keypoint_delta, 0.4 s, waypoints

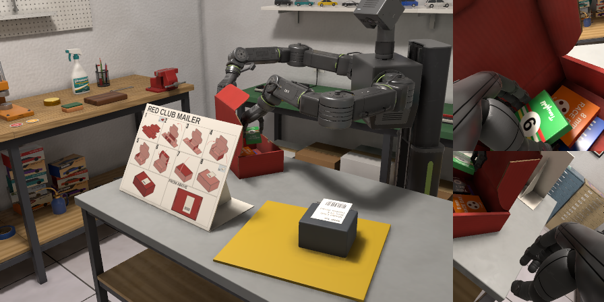R -2 484 1848, 7 99 -14, -61 -7 -79, 19, tips 13 23 105, 18 55 105, 3 55 105, -10 56 102, -23 58 92. L 70 522 1553, 3 97 24, 100 -4 3, 49, tips 12 -8 105, 18 -70 105, 4 -70 106, -11 -70 102, -23 -65 91. Base. Camera 645, -1 36 93, 100 4 0

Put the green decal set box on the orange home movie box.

R500500502503501502497500495t500500500i501500500m500500500l500501499 L467538577470507484501502462t500473495i500515498m500510498r501504500l500500500 B500500500
